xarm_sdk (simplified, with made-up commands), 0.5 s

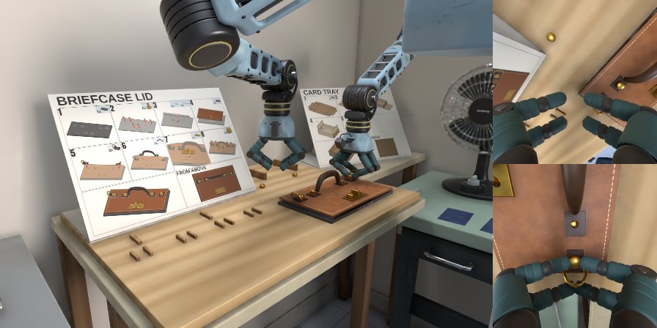R 327 -145 35, 0 0 -100, 100 0 0, 10, tips 19 -13 108, 19 13 109, -19 6 108, -19 -6 108. L 390 99 94, 0 0 -100, -78 -62 0, 19, tips 19 18 109, 19 -18 109, -19 -18 109, -19 18 109. Base. Camera -135 660 314, 72 -64 -26, -67 -75 -1
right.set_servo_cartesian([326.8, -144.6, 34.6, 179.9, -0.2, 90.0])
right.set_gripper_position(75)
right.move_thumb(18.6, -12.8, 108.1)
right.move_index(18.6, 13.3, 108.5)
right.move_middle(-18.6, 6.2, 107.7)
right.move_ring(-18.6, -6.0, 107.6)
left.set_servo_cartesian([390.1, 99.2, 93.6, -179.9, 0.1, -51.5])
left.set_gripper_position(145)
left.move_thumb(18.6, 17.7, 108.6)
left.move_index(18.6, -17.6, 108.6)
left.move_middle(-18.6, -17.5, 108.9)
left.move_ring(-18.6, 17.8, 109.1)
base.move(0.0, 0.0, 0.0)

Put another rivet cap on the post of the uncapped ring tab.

right.set_servo_cartesian([326.9, -144.9, 34.3, 179.8, -0.2, 90.0])
right.set_gripper_position(0)
right.move_thumb(18.6, -11.8, 108.1)
right.move_index(18.6, 12.3, 108.5)
right.move_middle(-18.6, 5.2, 107.7)
right.move_ring(-18.6, -5.0, 107.6)
left.set_servo_cartesian([390.1, 99.1, 93.6, -179.9, 0.1, -51.6])
left.set_gripper_position(149)
left.move_index(18.6, -17.8, 108.7)
left.move_middle(-18.6, -17.8, 109.0)
left.move_ring(-18.6, 17.6, 109.0)
